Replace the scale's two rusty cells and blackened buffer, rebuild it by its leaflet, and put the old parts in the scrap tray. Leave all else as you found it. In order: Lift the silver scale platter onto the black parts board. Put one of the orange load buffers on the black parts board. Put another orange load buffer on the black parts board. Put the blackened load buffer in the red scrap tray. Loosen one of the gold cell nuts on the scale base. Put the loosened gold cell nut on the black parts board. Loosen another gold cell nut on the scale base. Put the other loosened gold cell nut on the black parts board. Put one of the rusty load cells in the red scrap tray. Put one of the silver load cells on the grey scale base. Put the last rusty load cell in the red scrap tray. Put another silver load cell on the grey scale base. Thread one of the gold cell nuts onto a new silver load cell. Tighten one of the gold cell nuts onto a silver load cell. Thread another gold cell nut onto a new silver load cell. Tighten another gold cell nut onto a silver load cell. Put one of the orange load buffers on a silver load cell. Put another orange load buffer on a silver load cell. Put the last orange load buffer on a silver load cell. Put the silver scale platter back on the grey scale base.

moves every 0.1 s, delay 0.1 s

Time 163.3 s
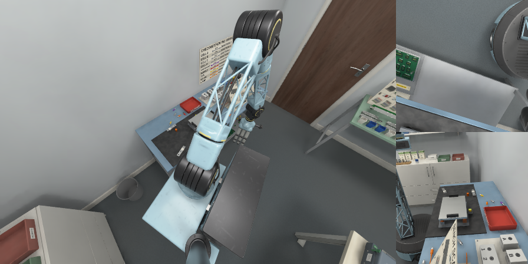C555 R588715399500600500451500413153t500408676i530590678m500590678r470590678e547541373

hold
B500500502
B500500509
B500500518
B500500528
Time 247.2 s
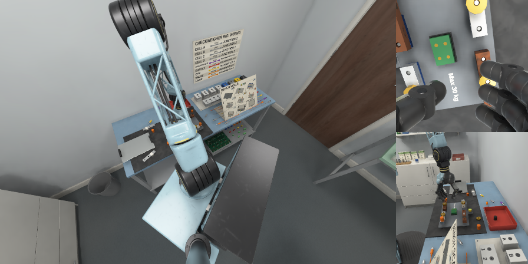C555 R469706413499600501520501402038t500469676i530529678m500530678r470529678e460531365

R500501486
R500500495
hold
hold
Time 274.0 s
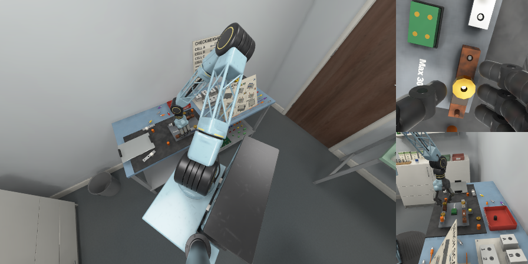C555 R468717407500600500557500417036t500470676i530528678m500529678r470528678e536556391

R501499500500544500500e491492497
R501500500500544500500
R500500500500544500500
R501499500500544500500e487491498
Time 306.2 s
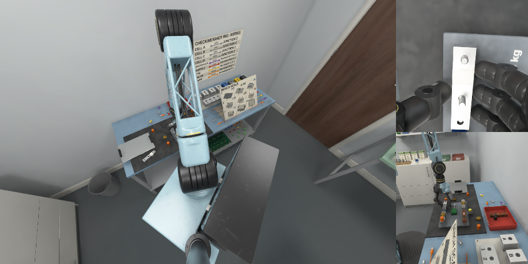C555 R467725406500600500449500586026t500475676i530524678m500524678r470524678e481543386

hold
R500500500i500501500r500501500
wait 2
R500489500
R500478501t500498500i500502500m500502500r500502500
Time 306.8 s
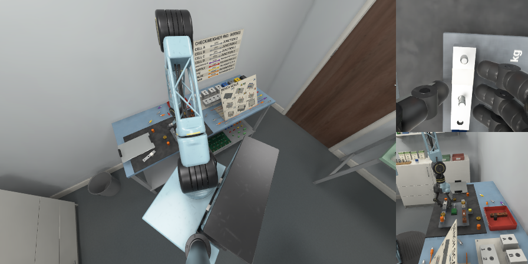C555 R467725405500600500449500586030t500472676i530526678m500526678r470526678e482542385

R502471506
R504472515t500498500i500502500r500502500
R509478534
R513486550e543505508
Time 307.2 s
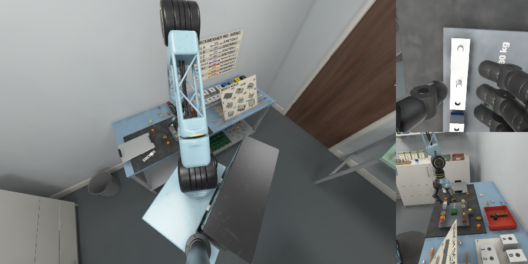C555 R468714410500600501448499586034t500470676i530528678m500528678r470528678e492535380

R517493562
R518498565
R517500564500500500500
R516501560
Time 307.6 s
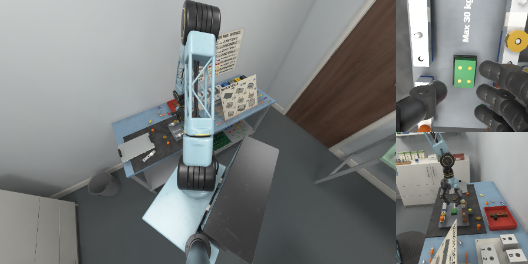C555 R475711434500600500449500586035t500470676i530528678m500528678r470528678e506543387

R513501548
R509500533
R504499516
hold
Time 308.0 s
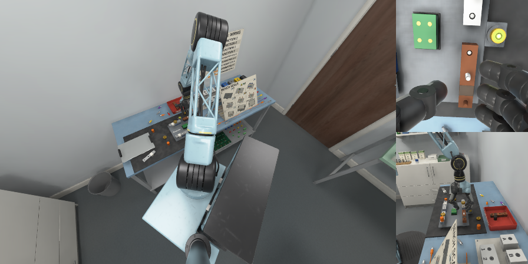C555 R479711452500600499449500586035t500470676i530528678m500528678r470528678e511549392

hold
R500500500
hold
R499504500
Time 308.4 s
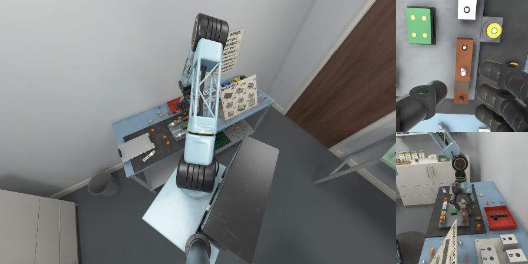C555 R480711452500600500449500586035t500470676i530528678m500528678r470528678e511549392

R499511500e500508506
R499520500e499514511
R500528500500501500500e497519514
R499529499t500503500i500496500m500496500r500496500
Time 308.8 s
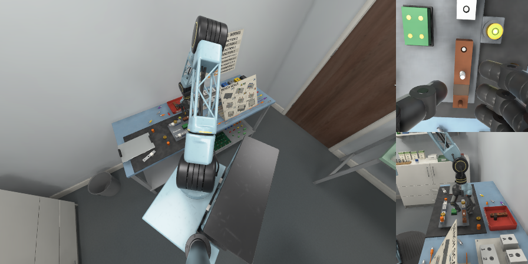C555 R479717452500600500449500586035t500470676i530528678m500528678r470528678e510554396

R500522499t500507500i500493500m500495500r500493500
R500512500i500495500m500495500r500495500
Ri500495500m500494500r500495500
Rt500505500i500495500m500495500r500495500
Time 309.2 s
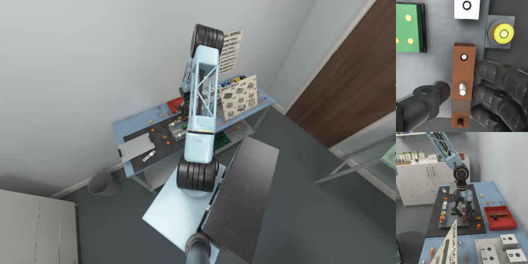C555 R479725453500600500449500586024t500476676i530523678m500523678r470522678e509558399

Rt500503499i500499499m500499499r500499499
Rt500509496i500497498m500497498r500497498
R500499499t500515494i500493497m500493497r500493497
R500494499t500516493i500492497m500492497r500492497
